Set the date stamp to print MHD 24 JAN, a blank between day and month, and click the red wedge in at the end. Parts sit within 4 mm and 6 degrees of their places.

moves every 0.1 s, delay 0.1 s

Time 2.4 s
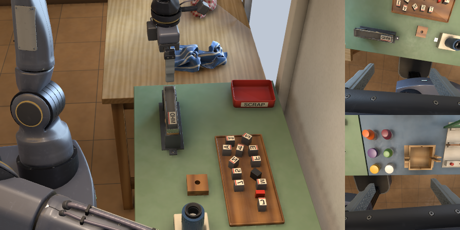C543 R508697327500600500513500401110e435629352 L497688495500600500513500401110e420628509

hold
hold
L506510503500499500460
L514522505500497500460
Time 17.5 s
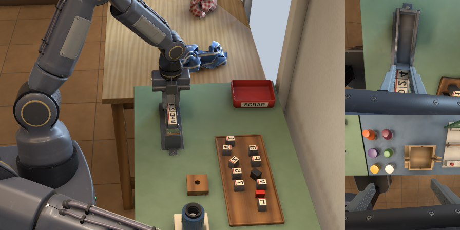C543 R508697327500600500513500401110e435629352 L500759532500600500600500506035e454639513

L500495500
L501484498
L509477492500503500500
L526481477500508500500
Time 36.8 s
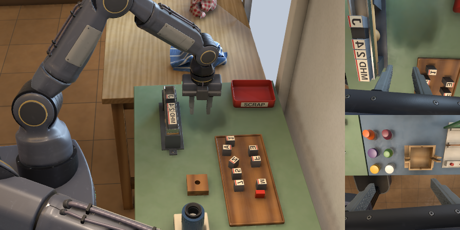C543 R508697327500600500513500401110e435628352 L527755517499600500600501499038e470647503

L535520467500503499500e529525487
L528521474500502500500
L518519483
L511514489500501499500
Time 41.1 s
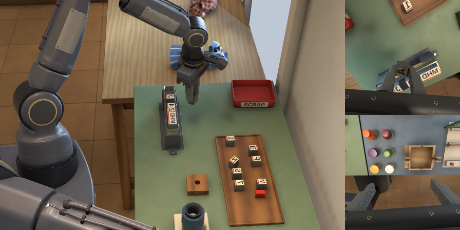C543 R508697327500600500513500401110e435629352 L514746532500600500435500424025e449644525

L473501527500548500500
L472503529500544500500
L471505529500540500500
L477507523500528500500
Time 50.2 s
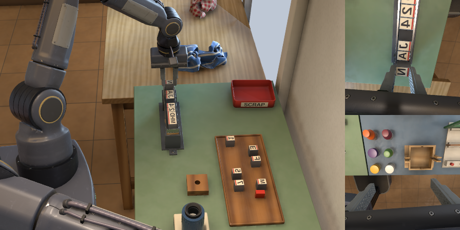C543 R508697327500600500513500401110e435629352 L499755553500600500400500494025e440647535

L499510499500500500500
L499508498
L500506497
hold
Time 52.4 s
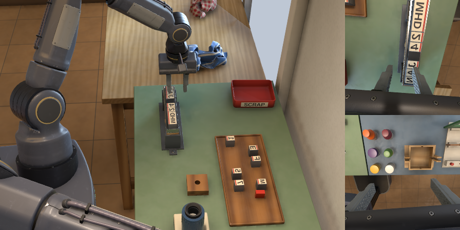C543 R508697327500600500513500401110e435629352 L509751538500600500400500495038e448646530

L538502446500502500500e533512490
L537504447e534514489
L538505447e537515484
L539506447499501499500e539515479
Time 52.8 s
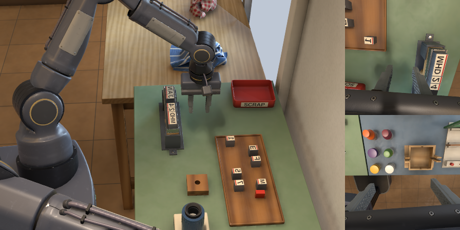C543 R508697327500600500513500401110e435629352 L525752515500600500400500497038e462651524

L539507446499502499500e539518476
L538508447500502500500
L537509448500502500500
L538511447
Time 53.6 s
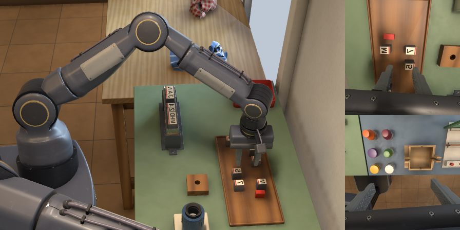C543 R508697327500600500513500401110e435629352 L556761471499600500400499500038e491672497

L516514477
L509509488
hold
hold
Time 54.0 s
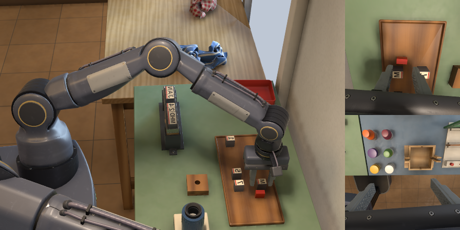C543 R508697327500600500513500401110e435629352 L562767462500600500400500501038e494679490

hold
hold
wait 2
L499499502
hold
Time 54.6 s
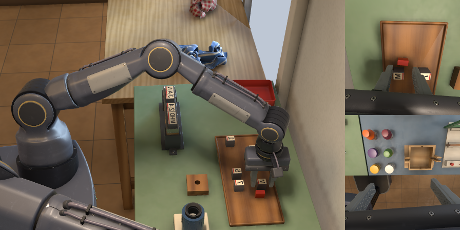C543 R508697327500600500513500401110e435629352 L562767462500600500400500501038e494679491

hold
hold
L498508500
L498516500
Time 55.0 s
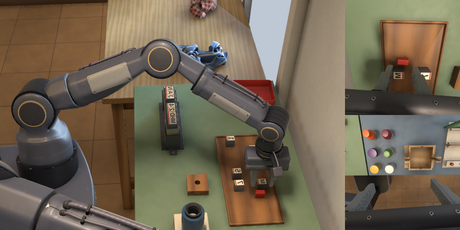C543 R508697327500600500513500401110e435629352 L562767463500600500400500501038e494679491

L498520500
L499515500
L499510501
L499506501500500500475
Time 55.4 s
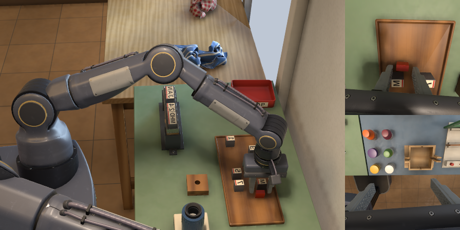C543 R508697327500600500513500401110e435629352 L562775462500600500400500501038e496683490

hold
hold
hold
hold
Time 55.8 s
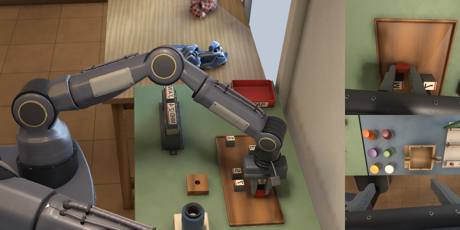C543 R508697327500600500513500401110e435629352 L562775463500600500400500501024e496683490

hold
L499497500
L499486500
L498473502
L492459511
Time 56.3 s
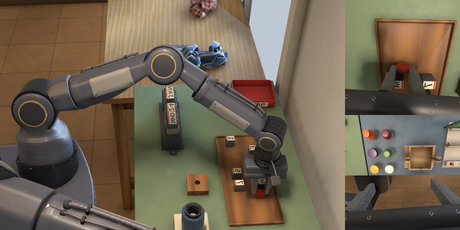C543 R508697327500600500513500401110e435629352 L562772462500600500400500501024e495680490

L483455523
L475460537500499500500
L468471545
L464479551
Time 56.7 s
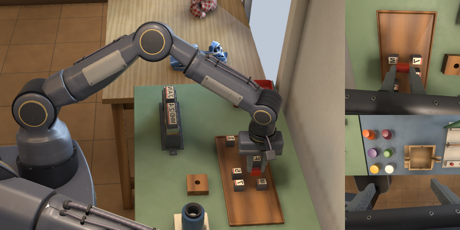C543 R508697327500600500513500401110e435629352 L555756473501600500400500500024e485665502

L462483553500498501500e465474539
L462487553
L462489555500498500500
L463492553
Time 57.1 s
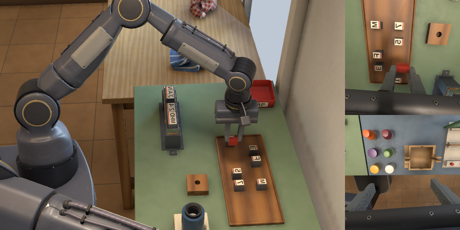C543 R508697327500600500513500401110e435629352 L540749495500600500400500499024e470654517

L461493555500499500500
L462495554500499501500
L462496554500498501500
L462497554
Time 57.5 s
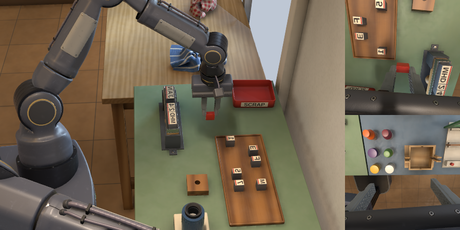C543 R508697327500600500513500401110e435629352 L525747518500600500400500497024e455648526

L462499553500499500500
L461501555500499500500
L462503553500499500500
L466504547500499500500
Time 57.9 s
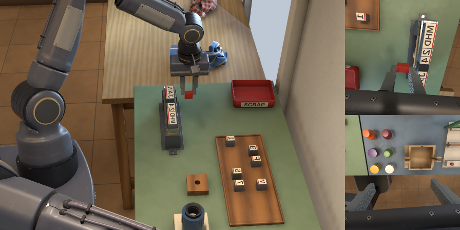C543 R508697327500600500513500401110e435629352 L510747541500600500400500495024e443646532

L471505540
L479506530
L486506520
L492503510
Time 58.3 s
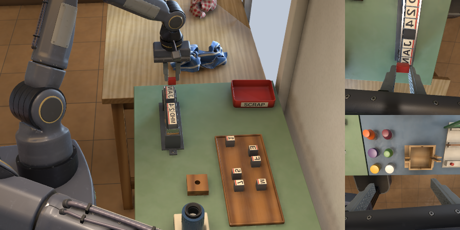C543 R508697327500600500513500401110e435629352 L499749556500600499400500494024e438646535

hold
hold
hold
hold
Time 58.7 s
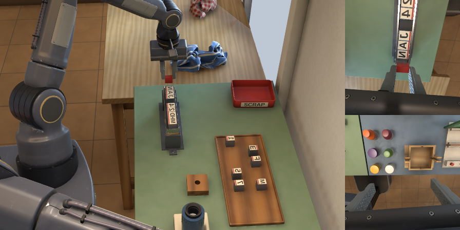C543 R508697327500600500513500401110e435629352 L498750558500600500400500494024e438646535

hold
L500500498
hold
hold
hold
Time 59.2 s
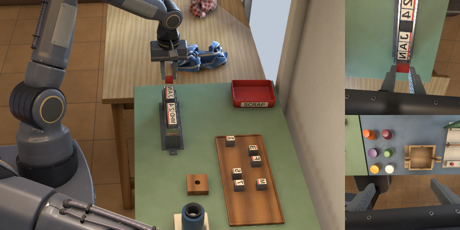C543 R508697327500600500513500401110e435629352 L498750557500600500400500494024e438646535

L499505500500499500500
L499511501
L499514500
L499512500
L499511500
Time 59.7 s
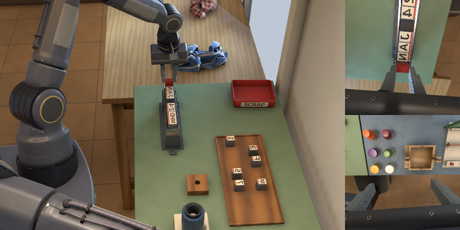C543 R508697327500600500513500401110e435629352 L498755558500600500400500493024e440649536

L499510500
L499509500
L499508499
L499508499
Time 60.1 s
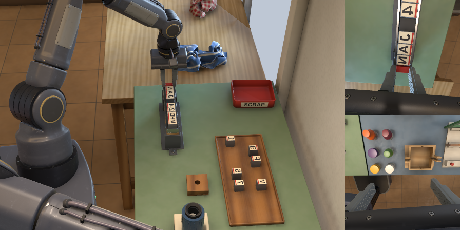C543 R508697327500600500513500401110e435629352 L498759558500600500400500493024e441650537

L499510499
L499513499
L499515499
L499516499
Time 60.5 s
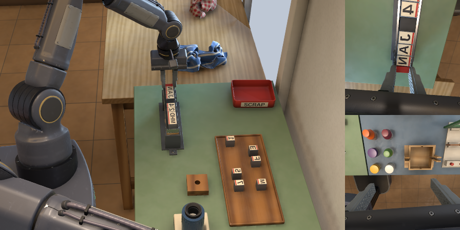C543 R508697327500600500513500401110e435629352 L498759558500600500400500493024e442651538

L499515499
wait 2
L499508499
L499502499500500500518
L499500499
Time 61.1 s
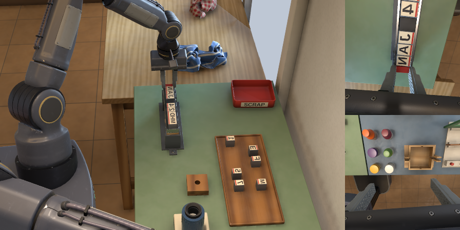C543 R508697327500600500513500401110e435629352 L498759558500600500400500493024e441650537

hold
hold
hold
hold
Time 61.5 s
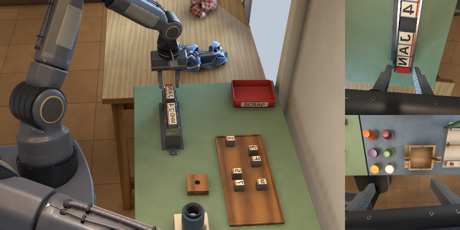C543 R508697327500600500513500401110e435629352 L498759558500600500400500493042e442650537

L499497500
L499487500
L501475500
L507461505
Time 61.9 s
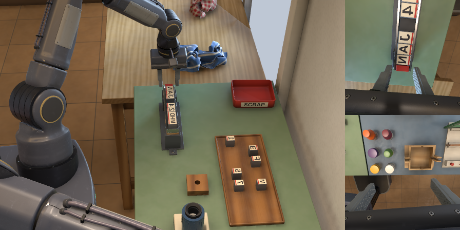C543 R508697327500600500513500401110e435629352 L499754558500600500400500493042e440648536

L515454510
L522457516
L524470516
L521482514
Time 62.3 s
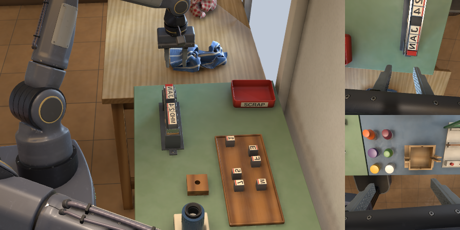C543 R508697327500600500513500401110e435629352 L507738563500600500400500493042e441647535

L514490510
L507495505500500500500
hold
hold
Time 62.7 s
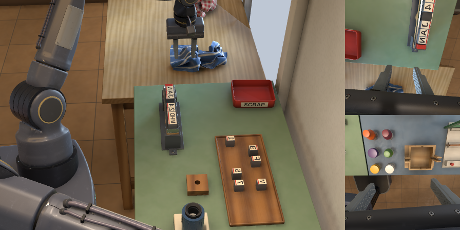C543 R508697327500600500513500401110e435629352 L511735566500600500400500493042e444649535

hold
L499500500
hold
L499500500
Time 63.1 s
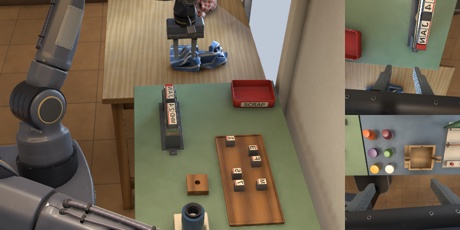C543 R508697327500600500513500401110e435629352 L511735566500600500400500493042e444649536

L499500500
hold
hold
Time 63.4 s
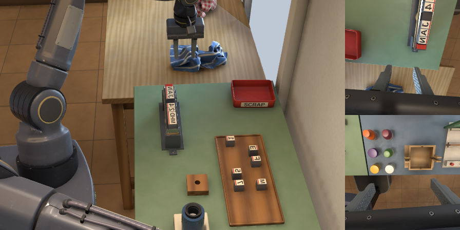C543 R508697327500600500513500401110e435629352 L511736566500600500400500493042e444650536

hold
hold
hold
hold
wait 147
done
